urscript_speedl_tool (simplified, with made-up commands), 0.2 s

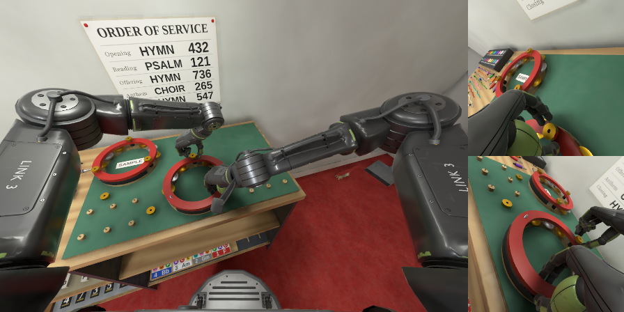R -52 459 272, 0 100 4, -81 -2 59, 21, tips 15 29 123, 23 65 125, 6 64 125, -10 43 56, -22 42 51. L -162 440 436, 1 100 0, 97 -1 -26, 34, tips 15 -23 124, 24 -71 125, 6 -71 125, -10 -40 66, -21 -39 60. Base. Head 0 46. Camera 516, 0 72 70, 100 0 0

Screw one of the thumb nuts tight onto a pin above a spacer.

right: speedl(in_tool([0.000, 0.000, 0.000, 0.00, 0.00, 0.00]), a=5)
right: rq_move(238)
right: set_thumb([0.000, 0.000, 0.000])
right: set_index([0.000, 0.000, 0.000])
right: set_middle([0.000, 0.000, 0.000])
right: set_ring([0.000, 0.000, 0.000])
right: set_little([0.000, 0.000, 0.000])
left: speedl(in_tool([0.003, -0.001, 0.008, 0.02, 0.00, 0.01]), a=5)
left: rq_move(221)
left: set_thumb([-0.001, -0.056, 0.000])
left: set_index([0.000, 0.053, 0.000])
left: set_middle([0.005, 0.053, 0.000])
left: set_ring([0.000, 0.000, 0.000])
left: set_little([0.000, 0.000, 0.000])
set_base([0.000, 0.000, 0.00])
set_head([0.00, 0.00])
